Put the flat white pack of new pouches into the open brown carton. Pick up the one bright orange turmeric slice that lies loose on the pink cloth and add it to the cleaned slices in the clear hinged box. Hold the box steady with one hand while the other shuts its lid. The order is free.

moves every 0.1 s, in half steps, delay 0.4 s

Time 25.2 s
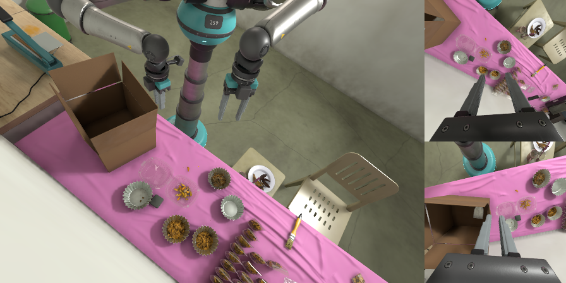C559 R493662369508600503561497421013e426599394 L543639342502598479599501512041e586553398

R485566519471472519500 L479602499488502500500e495586468
R479564517470472521500 L480604501489504498497e489588474
R476562515470472521500 L478604500489504498500e481592478
R476562515470472521500 L477602499491502499500e479594484
R477562514470472521500 L474602500
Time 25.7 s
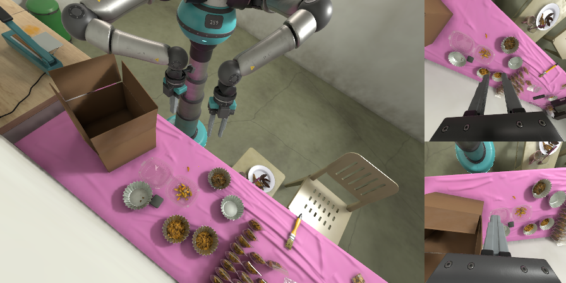C559 R499682377497598482578491439000e433609388 L537670342502595468600501509026e585573388

R478558512470472521500 L476600501496500500500e477600499
R479558515470472521500 L473598501
R481556514470474521500 L476592501e477592514
R485544512476478515500 L481568500e481568514
R490532508481484511500e510534518 L487548501
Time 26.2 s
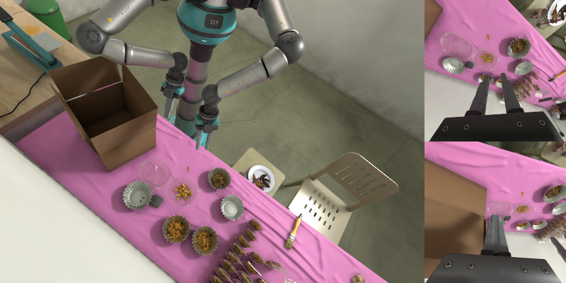C559 R493697380488589457592494461000e438622390 L531695343503593463600500508026e579599385

R495516504491492506500e502520516 L493520500
hold
R500500500500500500500 L501500498
hold
R500500500
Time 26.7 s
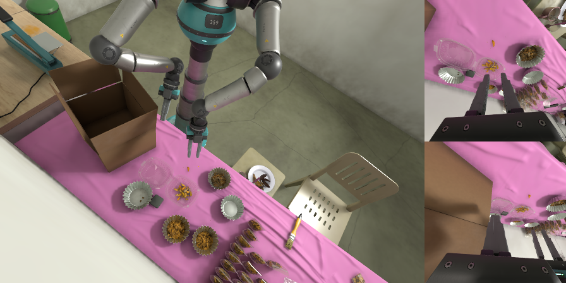C559 R489708384487578438598500479000e442632394 L526711343503593463600500508026e573614387

L499500502
Re484508521
R498500499e473518542
Re469522551
Re473522552
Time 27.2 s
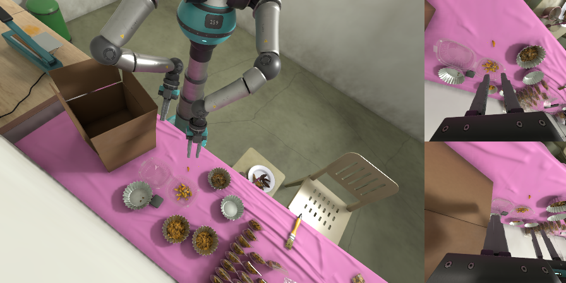C559 R489708384486578438598500479000e442633394 L526711343503593463600500508026e573614387

Re478522552
Re482520553
R498500499e484518554
R498500499e489518555
Re490520556
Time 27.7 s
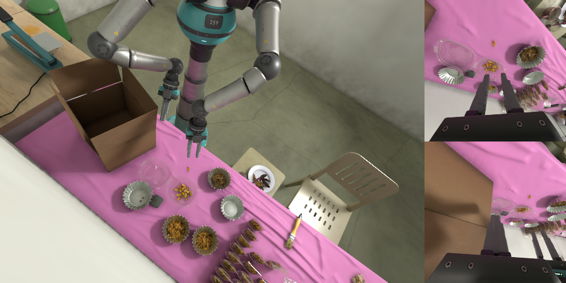C559 R489708383487578439598500479000e435638407 L526711343503593463600500508026e573615387

Re495520556
Re497518556
Re501518558
R500500500499500502500e504518560
Re507518562
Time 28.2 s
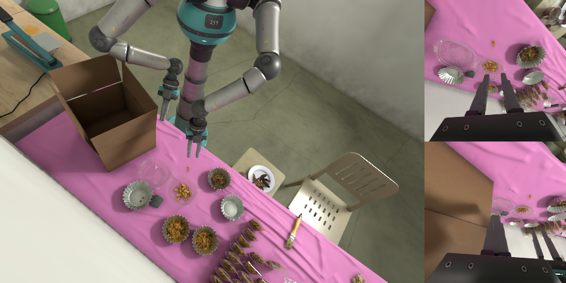C559 R489708383487578439598500479000e432643422 L526712343503593463600500508026e573615387

Re510516561
R498500499e513516565
Re519516567
R499500502e524516570
Re531514570
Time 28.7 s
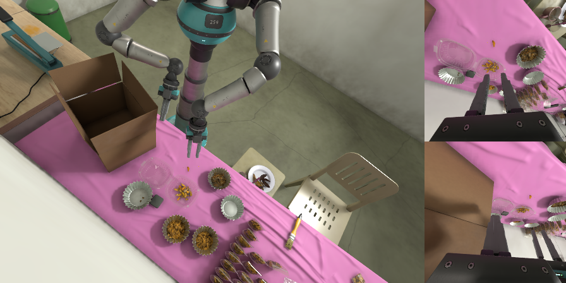C559 R489708383487578438598500479000e433648437 L526711343503593463600500508026e573614387

Re526510555
hold
R498500499
hold
hold
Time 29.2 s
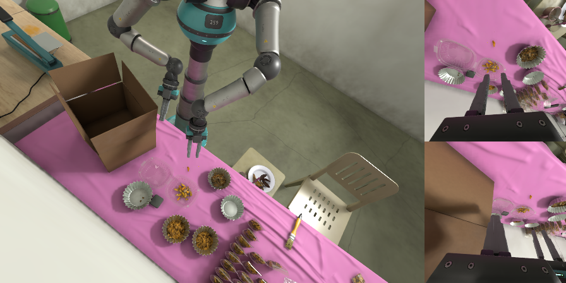C559 R489708383487578438598500479000e440651455 L526711343503593463600500508026e573614387

hold
R500506500 L500506500
R500516500e502518501 L500516500e503516499
R502530501e502534501 L500530500e503530499
R502542501e502544501 L500542500e503542499
R500552500e502544501 L500550500e499550502
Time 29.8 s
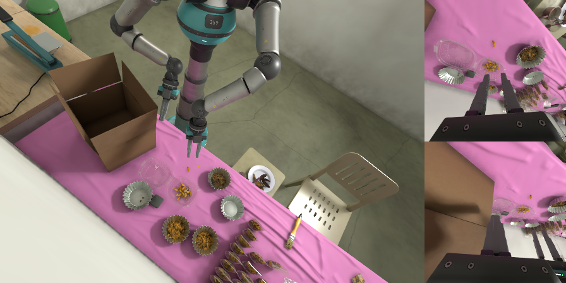C559 R489708383487577438598500479000e440651455 L526712343503593463600500508026e573615388

R500554500e503546502 L500554500e498552503
R500548500e502544501 L500548500e500546500
R500542500e500542500 L500542500e503542499
R500540500e498542499 L500540500e503540499
R500542500e501544498 L500544500e500542500
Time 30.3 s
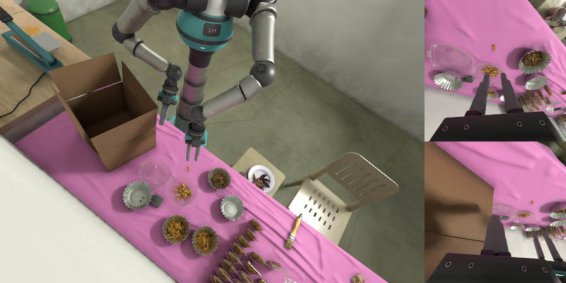C559 R489721383487577438598500479000e441662456 L527725343503593463600500508026e573626388

R500542500e500544500 L500544500e500542500
R500544500e500544500 L500546500e500544500
R500544500e500544500 L500542500e503542499
R500542500e500544500 L500542500e503542499
R500540500e500544500 L500538500e503540499
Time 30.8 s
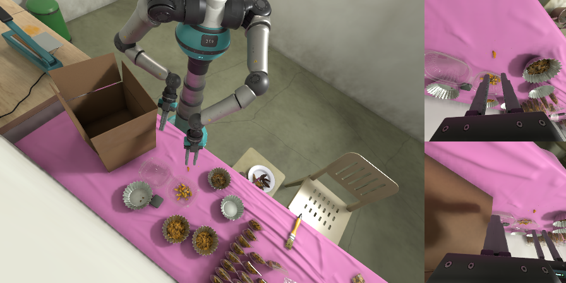C559 R489731383487577438598500479000e441674456 L527735343503593463600500508026e573638388

R500532500e498542499 L500532500e504534498
R500520500e498528499 L500520500e504522498
hold
hold
hold
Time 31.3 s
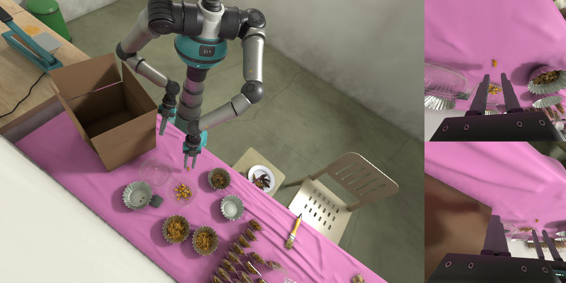C559 R489742383487577438598500479000e440686456 L527746343503593463600500508026e573649388

hold
hold
R500500500 L499514502
L501526503499502502500
L501528503
L502526501
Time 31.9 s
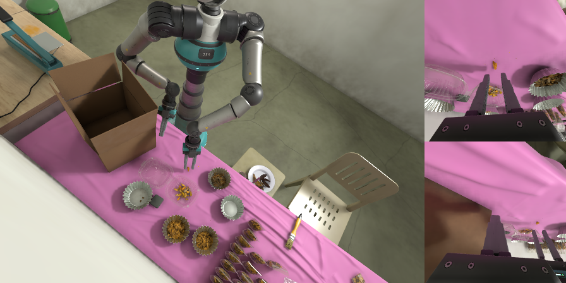C559 R489743383487577438598500479000e440687456 L527747343503593463600500508026e574650387

L500522500
L499518502
L500508500
hold
L500502500500500500497
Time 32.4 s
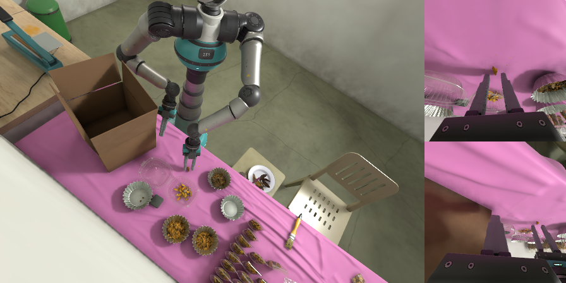C559 R489743383487577438598500479000e440687456 L527753344502593462600500507026e572655389

hold
L498502499502500501497
L498502499
L498502499500500500497
hold
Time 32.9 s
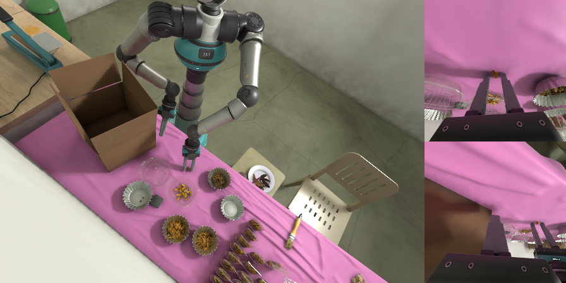C559 R489743383487577438598500479000e440687456 L527754344503593462600500507023e572656389

L498502499499500502497
hold
L500502500500500500497
hold
L498502499500500500497
